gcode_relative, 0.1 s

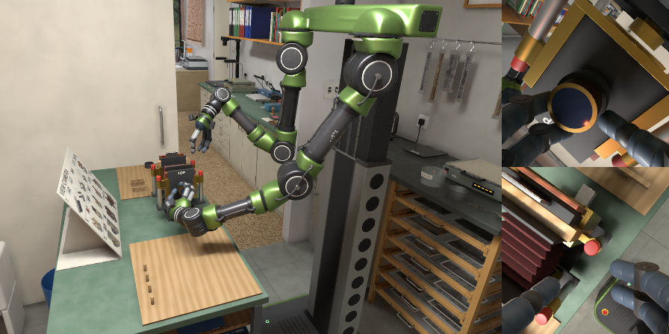R 432 -330 1113, 26 0 -97, -74 -64 -19, 42, tips 0 -30 145, 12 29 146, -12 29 147. L 544 -184 1014, -23 -95 22, 78 -31 -54, 26, tips 0 19 143, 12 -32 147, -12 -16 144. Base. Camera 780 1023 1605, -37 -85 -38, -92 38 4

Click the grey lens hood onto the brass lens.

T1 G91 G1 X3.0 Y-13.7 Z7.3 A0.0 B0.0 C-1.6 S41.5
T2 G91 G1 X1.1 Y5.0 Z-1.1 A0.0 B0.0 C0.0 S28.6
T2 M100 (thumb) 0.0 1.2 0.2
T2 M100 (index) 0.0 -1.4 0.0
T2 M100 (middle) 0.0 -1.1 0.1
